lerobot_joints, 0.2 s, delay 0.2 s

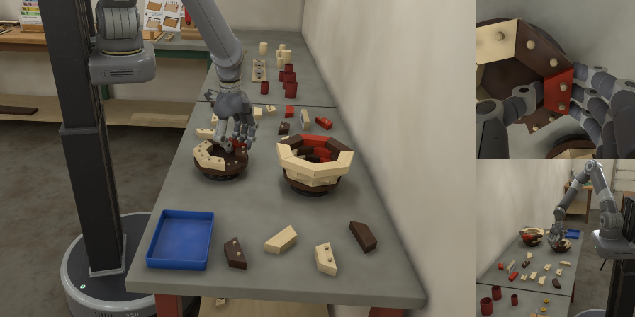R joints 77 38 34 124 -47 29 -56, 381 -315 75, 9 1 -100, 81 58 8, 28, tips 0 -25 174, 30 25 179, 0 26 179, -30 26 178. Torso joints 864. Base. Camera 154 -1326 610, 20 85 -49, 98 -21 3
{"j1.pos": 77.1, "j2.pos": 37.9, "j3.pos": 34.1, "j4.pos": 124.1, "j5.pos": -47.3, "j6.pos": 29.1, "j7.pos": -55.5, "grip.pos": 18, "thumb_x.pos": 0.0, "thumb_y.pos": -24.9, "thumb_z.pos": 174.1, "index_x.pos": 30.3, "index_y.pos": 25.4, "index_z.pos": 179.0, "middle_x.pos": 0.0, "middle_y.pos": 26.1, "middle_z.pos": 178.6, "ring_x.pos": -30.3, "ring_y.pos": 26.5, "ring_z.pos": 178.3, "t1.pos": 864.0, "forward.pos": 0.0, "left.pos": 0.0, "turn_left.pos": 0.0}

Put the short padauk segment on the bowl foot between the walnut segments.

{"j1.pos": 75.3, "j2.pos": 39.6, "j3.pos": 32.1, "j4.pos": 123.6, "j5.pos": -48.3, "j6.pos": 27.4, "j7.pos": -53.9, "grip.pos": 8, "thumb_x.pos": 0.0, "thumb_y.pos": -0.9, "thumb_z.pos": 165.1, "index_x.pos": 30.3, "index_y.pos": 7.4, "index_z.pos": 173.0, "middle_x.pos": 0.0, "middle_y.pos": 9.1, "middle_z.pos": 173.6, "ring_x.pos": -30.3, "ring_y.pos": 10.5, "ring_z.pos": 173.3, "t1.pos": 863.3, "forward.pos": 0.1, "left.pos": 0.0, "turn_left.pos": 0.0}
